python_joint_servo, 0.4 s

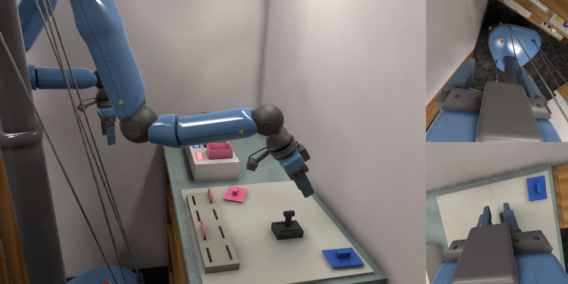R joints 37 10 93 11 -74 -21, 529 -498 133, 50 -14 -85, -28 -96 0, 30. L joints -4 -45 130 0 -85 4, 165 209 64, 0 0 -100, 0 -100 0, 94. Torso joints 830. Base. Camera -62 -1143 617, 41 82 -40, 90 -44 2
right.servo_j([0.639, 0.183, 1.629, 0.194, -1.296, -0.358])
right.gripper.move(0.030)
left.servo_j([-0.071, -0.781, 2.270, 0.001, -1.487, 0.072])
left.gripper.move(0.094)
torso.move(0.830)
base.move(0.000, 0.000, 0.000)

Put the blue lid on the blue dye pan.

right.servo_j([0.824, 0.404, 1.173, 0.333, -1.073, -0.621])
left.servo_j([-0.072, -0.780, 2.270, 0.000, -1.488, 0.074])
